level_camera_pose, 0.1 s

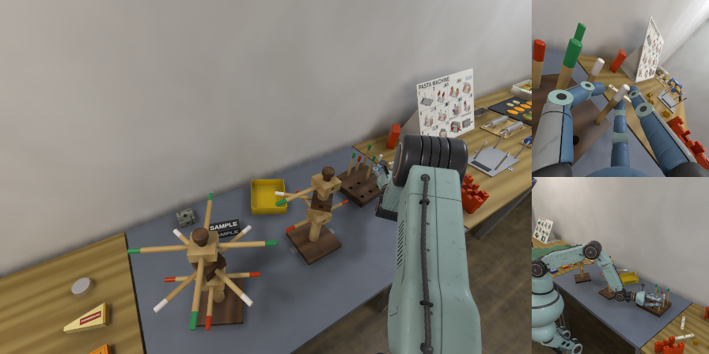R 488 619 733, 41 11 90, 91 -7 -41, 31, tips 0 -34 146, 14 13 156, -15 8 156. Base. Head -29 42. Camera 730, 0 67 74, 100 0 0
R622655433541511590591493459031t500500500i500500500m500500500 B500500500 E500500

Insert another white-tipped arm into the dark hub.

R622655433541511590591493459025t500507501 E501500
